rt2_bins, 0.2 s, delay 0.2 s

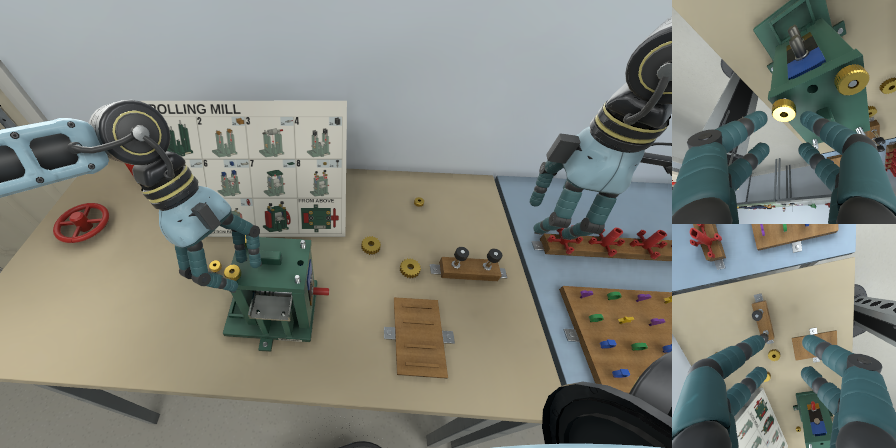R 332 -400 1129, 1 1 -100, -86 50 0, 36, tips 19 -26 131, 19 26 131, -19 26 131, -19 -26 131. L 409 51 1064, -33 -27 -90, 63 -77 1, 31, tips 19 23 131, 19 -24 131, -19 -23 131, -19 23 131. Base. Camera 127 -22 1487, 60 -17 -78, -28 -96 0

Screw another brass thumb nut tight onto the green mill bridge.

0 128 128 128 128 128 128 174 128 128 128 128 128 128 128 128 128 128 128 128 133 128 128 127 129 215 185 128 128 128 128 128 128 128 128 128 128 128 128 128 128 128
